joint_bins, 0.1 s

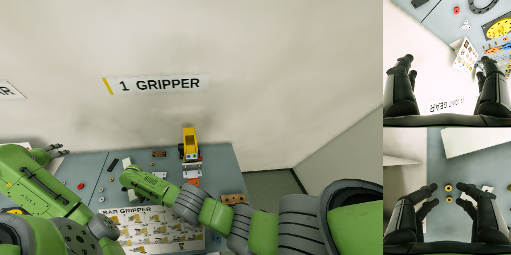R joints -59 17 46 13 28 -93 77, 340 236 830, -1 -1 -100, 99 17 -1, 35, tips 18 -25 146, 18 26 147, -18 26 147, -18 -25 146. L joints 50 -29 86 74 36 -110 -55, 402 579 1155, 42 49 -77, -76 65 0, 126, tips 18 74 147, 18 -74 147, -18 -74 147, -18 74 147. Torso joints 802. Base. Camera 110 -4 1646, 65 -6 -76, -9 -100 0

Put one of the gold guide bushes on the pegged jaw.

128 132 121 127 126 133 126 71 128 128 128 128 128 128 128 128 128 128 128 128 128 128 128 128 128 128 128 255 128 128 128 128 128 128 128 128 128 128 128 128 128 128 128 128
